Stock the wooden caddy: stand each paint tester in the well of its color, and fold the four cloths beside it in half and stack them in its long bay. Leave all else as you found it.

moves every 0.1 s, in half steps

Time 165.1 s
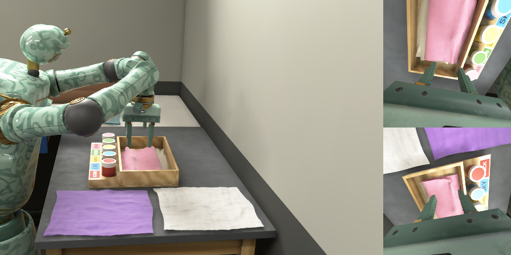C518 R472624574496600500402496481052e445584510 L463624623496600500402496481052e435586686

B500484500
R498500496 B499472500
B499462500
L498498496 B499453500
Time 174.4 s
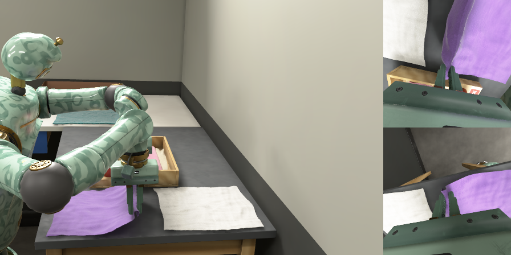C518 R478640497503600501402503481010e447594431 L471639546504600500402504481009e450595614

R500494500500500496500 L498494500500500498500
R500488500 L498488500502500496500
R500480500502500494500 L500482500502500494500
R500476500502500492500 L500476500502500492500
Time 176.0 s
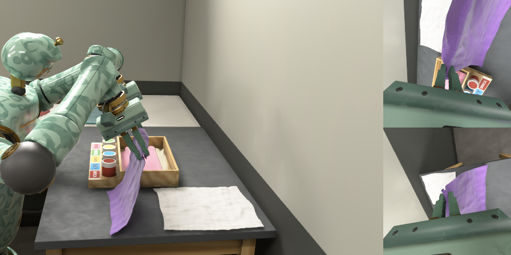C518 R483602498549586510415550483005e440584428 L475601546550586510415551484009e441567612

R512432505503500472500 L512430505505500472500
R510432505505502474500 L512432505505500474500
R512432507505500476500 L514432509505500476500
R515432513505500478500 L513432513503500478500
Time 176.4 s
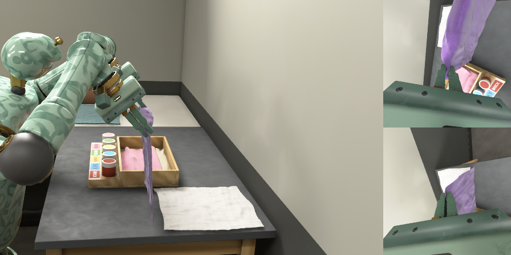C518 R486589498563577512425564485003e439580429 L477589547563577512425564486009e436559611

R515436523503500482500e505468518 L515436523503500482500
R514444531503500484500 L514444531503500484500
R512460543503500488500 L512460543503498488500
R507474552502500492500 L509474555502498492500
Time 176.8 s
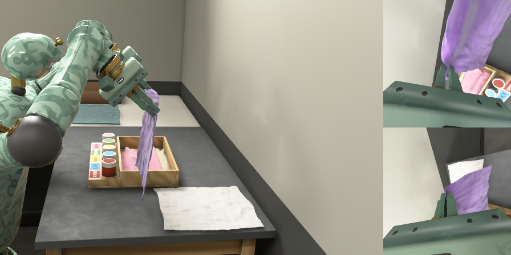C518 R489578505571569514432572487003e441574434 L480577553571569514433573487009e431554616

R505486562500500494500 L507486564500500496500
R504494570 L502494568500500498500
R502498572500500498500 L502498570500500498500
R502496570500500496500 L502498570
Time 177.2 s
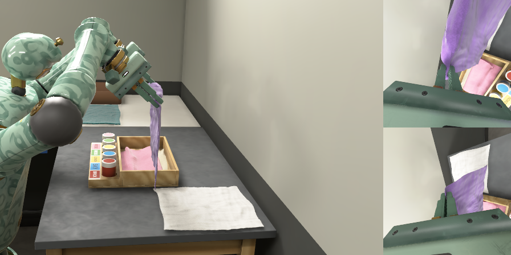C518 R490576520573567514434574487003e448567445 L482576569573567514435575487009e429555629

R502496568 L502496570502500498500
R502498570 L502496570
R502498570502500498500 L502498568500498498500
R502496568502500496500 L502498570500498498500
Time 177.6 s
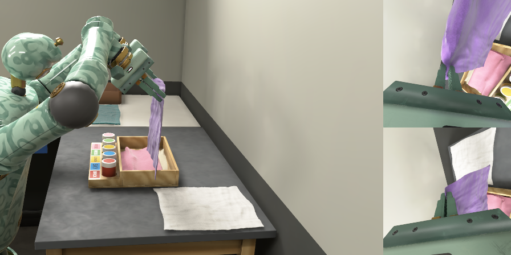C518 R491576533574566514435575488003e453562457 L482575582574566514435575488009e425558642

R500496568 L502496570
R500498570 L500496570500500498500
R500498570500500498500 L498498570
R498500570 L498500570
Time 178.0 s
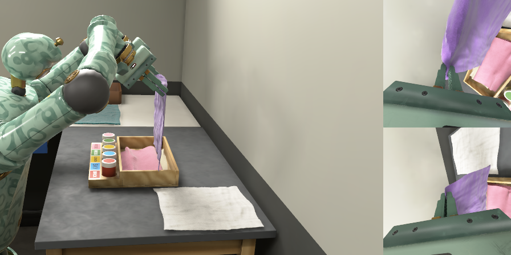C518 R492575550575565514436576488003e456558471 L483575599575565514437576487009e420562654

R496500568 L498500570
R494500568500498498500 L496500568
R495502564 L495502564
R495502560 L495502560
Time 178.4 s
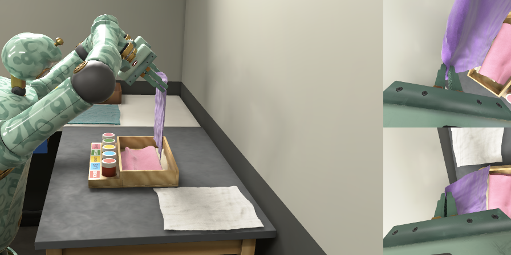C518 R491576562575565514437576487003e457556484 L483576611575565514436576487009e413568663

R497500552 L495500554
R498500546 L498500546
R496500540 L498500540
R496500534e502506534 L498500534
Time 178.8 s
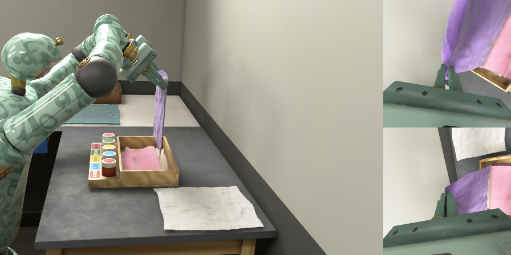C518 R491576574575565514437576487003e456555494 L482576622575565515436576487009e408572669

R497500528 L497500528500500498500
R497500522 L497500522
R499500514 L497500516
R499498510 L497498510
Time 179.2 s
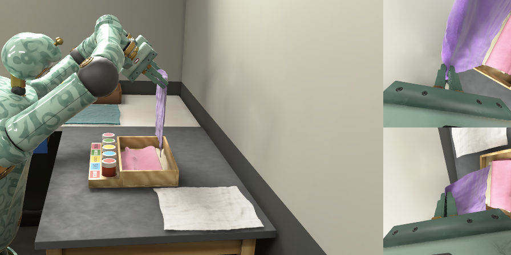C518 R490577578575565515437576487003e456556499 L482576627575564514437577488009e405574672

hold
hold
hold
hold
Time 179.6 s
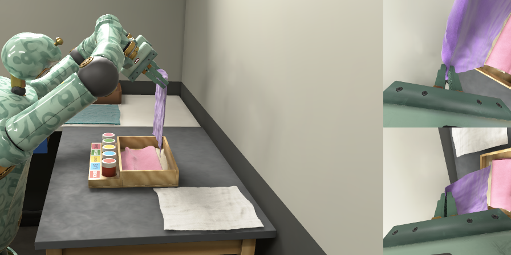C518 R490576578575564515437576487003e456556500 L482576627575564514437577488009e405574672

hold
hold
hold
R500504500 L500504500
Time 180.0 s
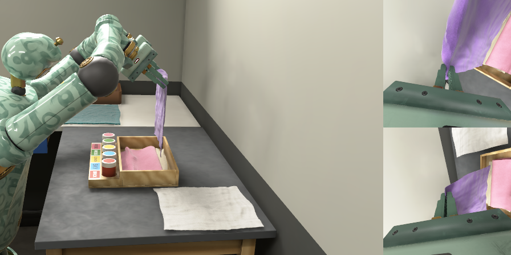C518 R490576578575564515437576487003e456556500 L482576627575564514437577488009e405574672

R502508498 L502508500500500502500
R504514498500500502500 L504512498500500504500
R506516498500500504500 L506516496500500504500
R508522498500500504500 L508522498500500504500
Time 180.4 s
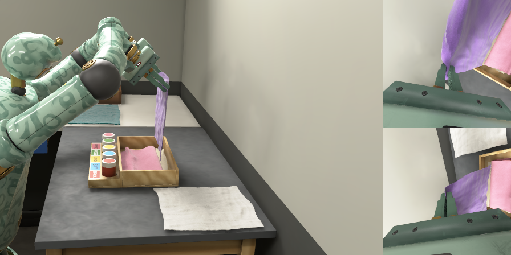C518 R492580578574566515435575487003e457558500 L483579627574566514435575488009e406575672

R510528499500500506500 L510528499498500506500
R508534498498500506500 L508534498498500508500
R504538498498500508500 L502536498500500508500
R496540498497500510500 L490538497499500510500
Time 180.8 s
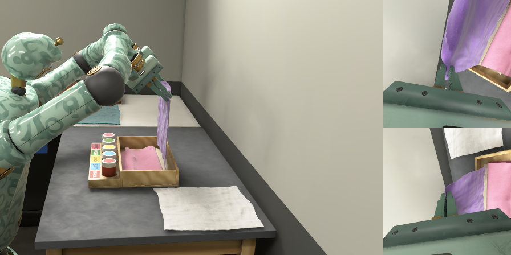C518 R493587578570570514432572486003e460561500 L484587627570570514431571487009e408578672

R488540497497500512500 L480536495497500514500
R476538495497500516500 L472534495495500518500
R468534494497500518500 L468534494495500520500
R464534494497500520500 L466534492497500520500
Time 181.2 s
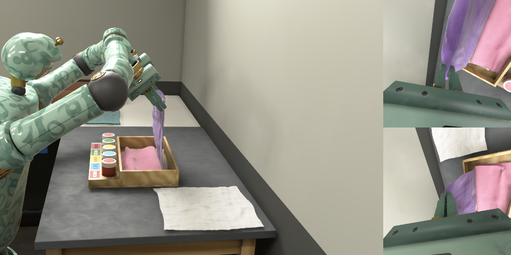C518 R488595577562578512424563485003e462564499 L479595626561579512423562485009e407579673

R462534494497500522500 L464534492497500520500
R464534492495500522500 L464532492497500520500
R464534492495500522500 L464532492495500522500
R464534492497500522500 L464532492495500522500
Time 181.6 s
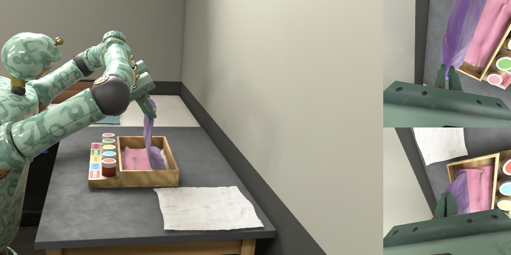C518 R481603575549587510415550483003e463567500 L472602624548587509415549483009e407580674

R464534492497500520500 L464532494495500520500
R464534494495500520500e514528505 L464534494497500520500
R464534494495500520500e514528505 L466534494497500520500
R466536494497500520500 L466534492497500520500
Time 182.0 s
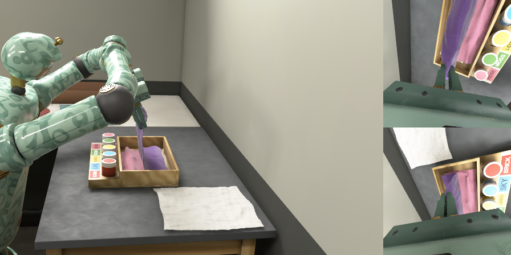C518 R474610574536593507409537482003e466572500 L465609623536593507409536482009e406582675

R466534492497500520500 L466532492495500518500
R466532492497500518500 L468530492495500518500
R468530494495502518500 L470528494497500518500
R472526495495500516500 L474524495497500516500
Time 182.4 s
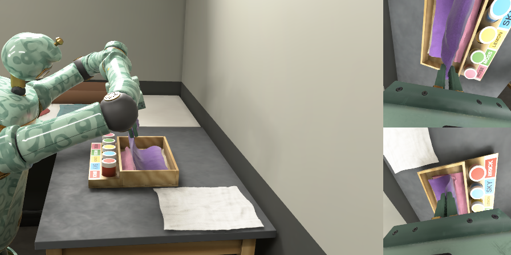C518 R467617573524597504405524482003e468577501 L458615622523597505405524481009e407584675

R476522495497500514500 L476522495497500512500
R480518497499500510500 L480516495497500510500
R484514497500500508500 L484512497500500508500
R488510497498500506500 L488508497500500506500
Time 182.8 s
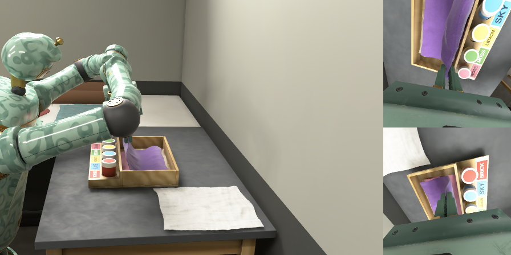C518 R464621572517599503403517481003e469580501 L455619621517599503403517481009e407586676

R492506498498500504500 L492506498500500504500
R496502500500500502500
hold
hold
R502500500 L502500502
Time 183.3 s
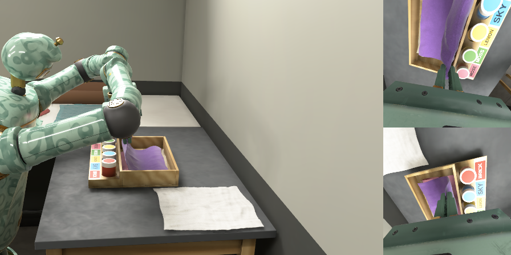C518 R463621572515599503403516481003e469581501 L454620621515599503403516481009e407586676

R506502502500500502500 L508502502500500502500e500496500
R512504503500500504500 L514504503e502494498
R518504503500500504500 L518506505500500504500
R522506505500500504500 L522506505498500504500
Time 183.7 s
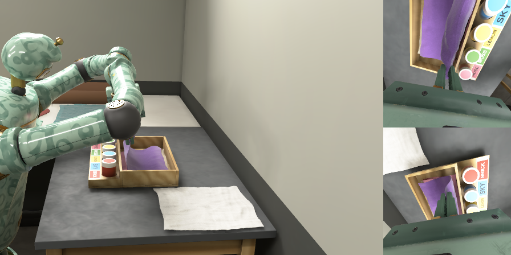C518 R466622573513599503403514481003e469582501 L457621621513599503403514481009e407586675

R526508507498500504500 L528508507498500504500
R528512507498500506500 L530512508500500506500
R530516506500500506500 L530518508500500506500
R530520504500500506500 L530520506500500506500
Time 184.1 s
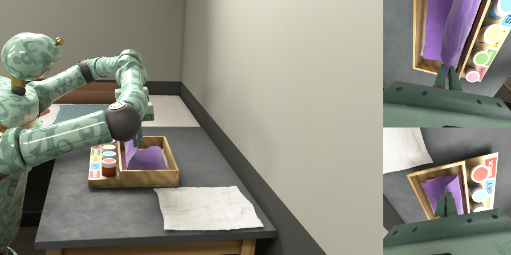C518 R471625574509600502402509481003e470583502 L463623623509600502402509481009e411586673

R530520506498500506500 L530522508500500506500
R528520505498500506500 L530522508498500506500
R526522505500500506500 L530524508498500506500
R526524505500500506500 L528524505500500506500
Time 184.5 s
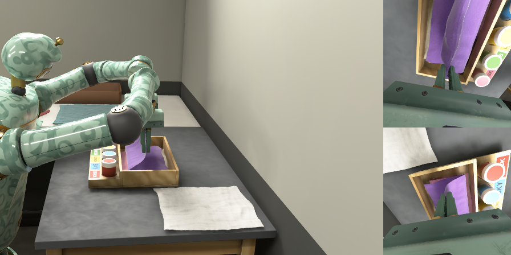C518 R478630575504600501402504481003e470586504 L470628624504600500402504481009e415588671

R526524505500500506500 L526526505500500506500
R524526505500500506500 L524528505500500506500
R524526503498500506500 L524528505500500506500
R524526503498500506500 L524528503500500506500
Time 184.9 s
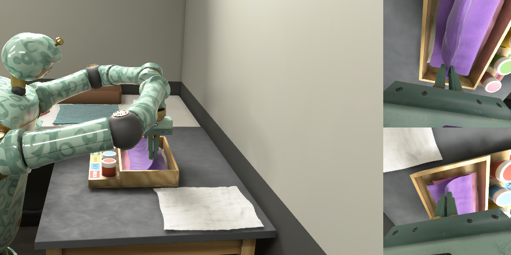C518 R482635577500600500402500481003e470589506 L474634625499600500402499481009e419590669

R524526503500500506500 L524528505498500504500
R520524503500500504500 L522524503498500504500
R518520503500500504500 L518522503500500504500
R514516503 L514516503500500502500
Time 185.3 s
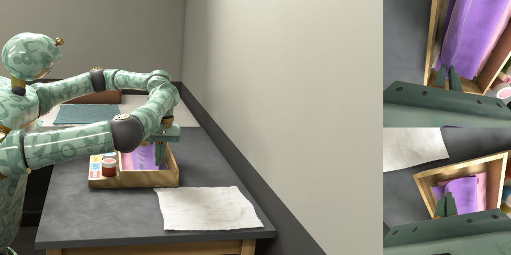C518 R487640577495600499402495481003e470592509 L480640626495600499402495481009e423593666

R510512501500500502500 L510514503500500502500
R508508500 L508510502
R506504500 L506506500
R502502500500500500500 L502500500500500500500
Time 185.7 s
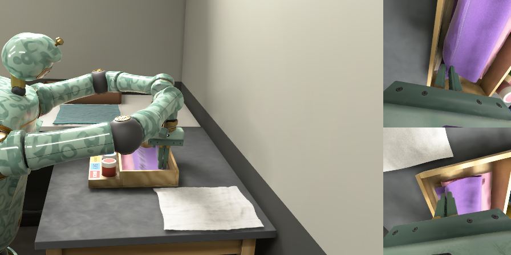C518 R490643578494600499402494481003e470594510 L482643627494600499402493481009e424594665

hold
L498498500
hold
R498498500500500500511 L498498500500500500510
R500498500 L500498500500500500509
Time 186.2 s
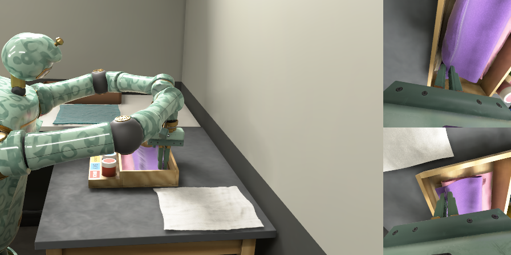C518 R490643578494600499402493481005e470594510 L482643627493600499402493481009e424594665

R500498500500500500512 L500498500500500500513
R502498500
R502498500500500500506 L500498500500500500513
hold
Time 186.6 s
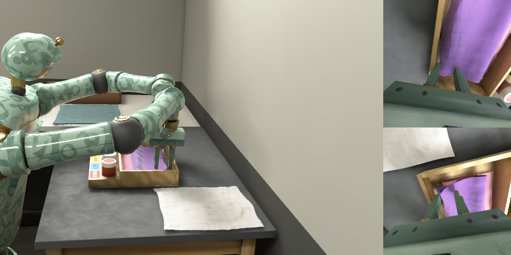C518 R490643578493600499402493481032e470594511 L482643627493600498402493481032e425594665

R498496500 L500496498
R498492500 L500492498
R498486500 L500486500
R498480500 L498480500
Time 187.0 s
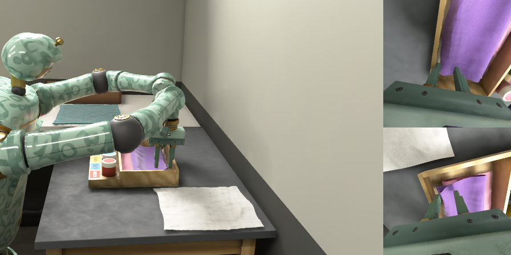C518 R490642578493600499402493481032e470593511 L483642627493600498402493481032e425593665

R496472500500500500504 L496472500500500500504
R496462498500500498500 L496462500500500498500
R496454498500500496509 L496454498502500496508
R496452496500500494500e496480496 L494452494502500494500
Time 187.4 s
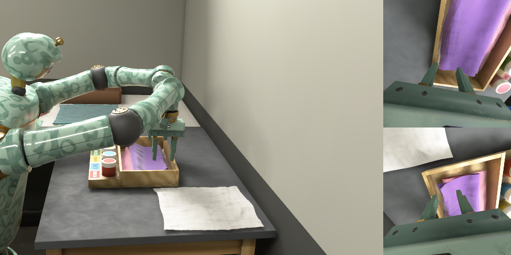C518 R490635578495600499402495481044e469588511 L482634627495600499402494481045e424589664

R494456492500500492504e499482490 L493456490500500492503
R495466486502500494500e501482480 L495466488500500492500
R495476486502500494500 L495476488
R497486490 L497486490502500498500
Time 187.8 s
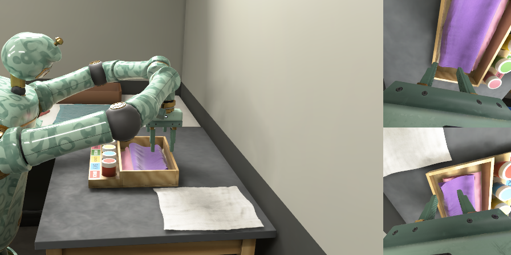C518 R489627576500600500402500481048e469585507 L481627625499600500402499481048e423586664

hold
hold
hold
R501500488500500500504 L501498488500500500505
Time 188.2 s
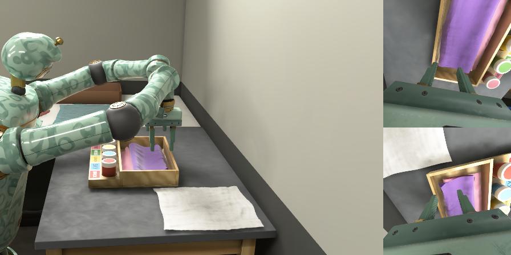C518 R489627575500600500402500481048e469584507 L481626624500600500402500481048e423585664

R501498476 L501498476
R504498462 L504498460500500498500
R507498450 L507498450
R507498436 L507498436
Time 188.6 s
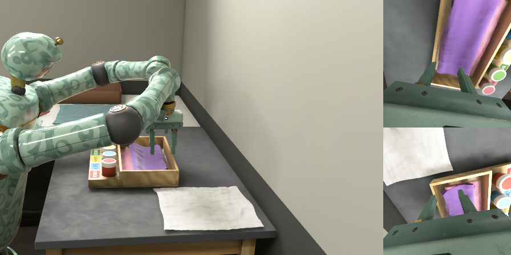C518 R490627568500600500402500481052e470584499 L482626617501600500402501481053e427585661

R510500424500500498500 L510500424
R512502415 L510502414
R513504411 L513504411500500498500
R513504407 L513506407
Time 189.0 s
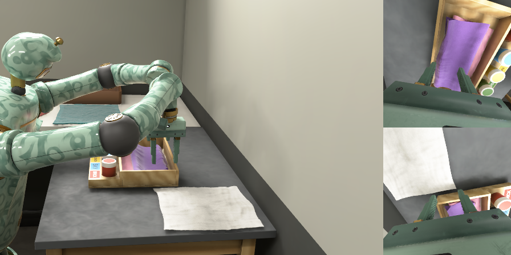C518 R493627551501600501402502481052e471585483 L485627600501600501402501481053e435585650

R513506407500500498500 L513506407
R513506407e486512419 L513506407498500496500
R515506409e482510425 L513506409
R515506409e478508429 L513506409
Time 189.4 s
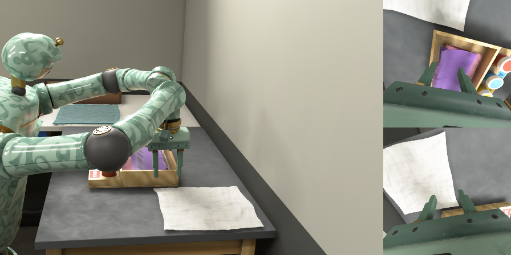C518 R497629529503600501402503481052e468587465 L488629578502600500402502481053e443586636

R513504409498500498500e474508431 L513506409500500498500
R513506407 L513506409
R513508411 L513508411500500496500
R512520421500502498500 L510520420
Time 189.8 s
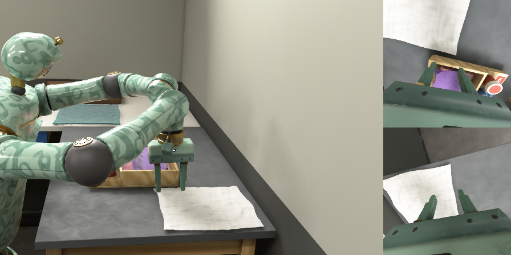C518 R499631512503600501402504480052e461589450 L491630561503600501402504481053e448586619

R509532436 L507534436
R504550460 L506550462
R501560480 L503560482
R500558492 L500558494
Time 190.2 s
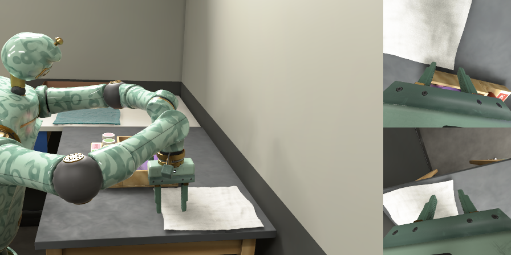C518 R500642503504600501402504481052e458594443 L492642552504600501402504481053e449593611

R500548496 L498548496
R498534498 L498534496
R498522498 L498522498
hold
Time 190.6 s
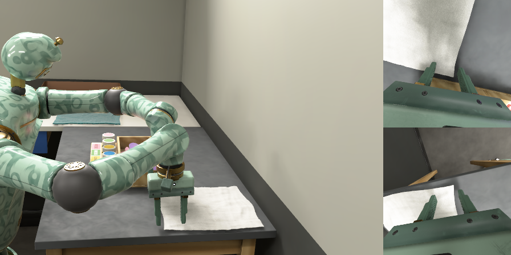C518 R501649502504600501402504481052e458598442 L492648551504600501402504481053e450598611

hold
L500498500
hold
R500500500
R498506500 L498506498
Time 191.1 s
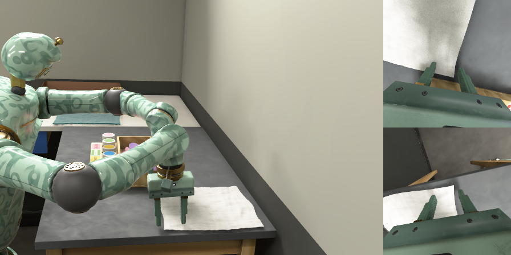C518 R501649502504600501402505481052e457599442 L493648551504600501402504481053e450598611

R498512502 L498512496
R498514500 L498514496
R500512500 L500512500
R498508500 L500508500
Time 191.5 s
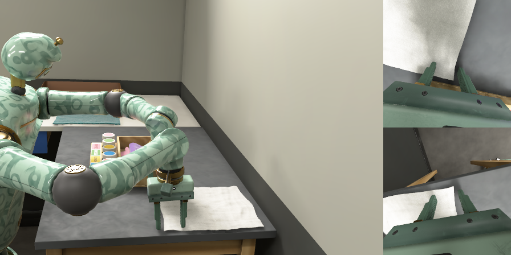C518 R501652502504600501402504481052e458600442 L492651551504600501402504481053e450600610

L500504500
R500506500 L500504500
hold
hold
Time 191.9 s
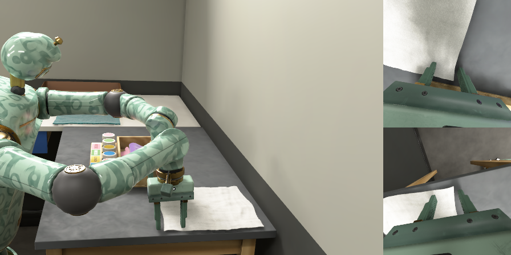C518 R501652502504600501402504481052e458600442 L492651551504600501402504481052e450600610

R502504502500498500495 L502504502500500500495
R504504502500498500490 L504502502500500498490
R506504502500500498500 L506502502
R508502502500502496494 L510502503500500498494
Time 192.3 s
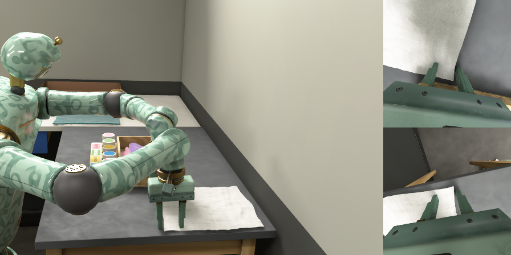C518 R501652502503600501402503481043e458600443 L493651551504600500402504481043e450600610

R510502503 L510502503
R510502503500500498494 L510502503500500498494
R510504503 L510502503
R510502503500500498495 L510502503500500498494
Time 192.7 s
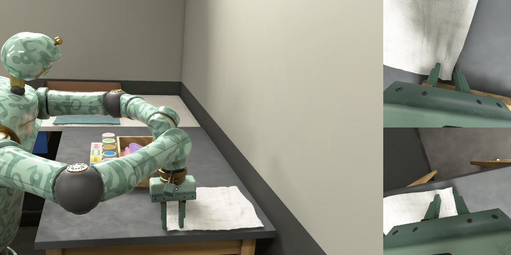C518 R502652502504600501402504481032e459600443 L494652551504600500402504481033e450600609

R510502503 L508502502
R508502502500500498494 L506502502500500500495
R508502502 L508502502
R508502500500500498494 L508500502500500498495
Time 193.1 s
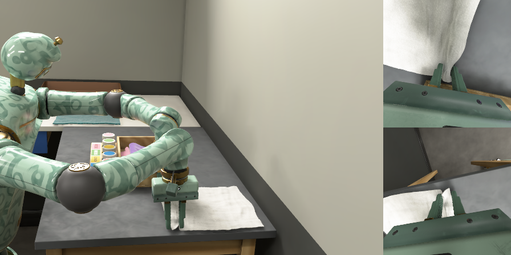C518 R503652503504600500402504481022e459600444 L495652551504600500402504481022e450600609

R508502500 L508500502
R508502500500500500495 L506500502500500500495
R508502500 L506500500
R506502500500500500497 L506500500502500500496
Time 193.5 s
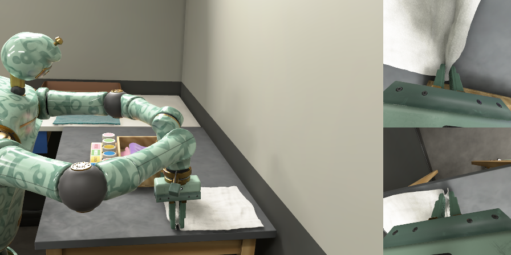C518 R505652503504600500402504481011e460600445 L497652552504600500402504481012e450600608

R506502502 L506500500
R506502502500500498495 L508500502500500500495
R508502502 L508500502498500500495
R508502500 L506502502
